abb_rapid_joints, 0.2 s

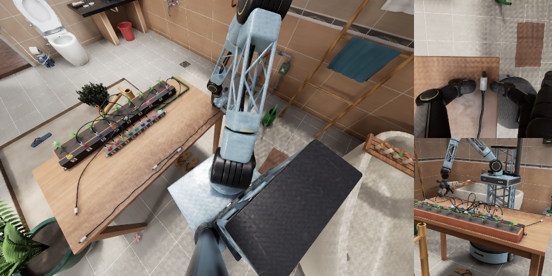R joints 50 41 20 122 -66 28 -162, 494 -362 5, -5 -24 -97, -99 -15 8, 26, tips 0 -26 157, 30 125 157, 0 23 160, -30 125 157. Torso joints 497. Base. Camera -8 163 830, 39 -30 -87, -61 -79 0
MoveAbsJ [50.2,40.9,19.8,122.4,-66.5,28.1,-162.4], vmax, fine, tool0;
g_MoveTo 26.4;
Set_thumb [0.0,-26.3,156.7];
Set_index [30.3,125.1,156.6];
Set_middle [0.0,23.4,159.8];
Set_ring [-30.3,124.6,156.6];
Set_torso [496.5];
Set_base [0.0,0.0,0.0];

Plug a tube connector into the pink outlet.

MoveAbsJ [50.0,41.1,19.5,122.5,-66.8,28.0,-162.0], vmax, fine, tool0;
g_MoveTo 24.0;
Set_thumb [0.0,-27.3,156.7];
Set_index [30.3,124.1,157.6];
Set_middle [0.0,19.4,158.8];
Set_ring [-30.3,123.6,157.6];
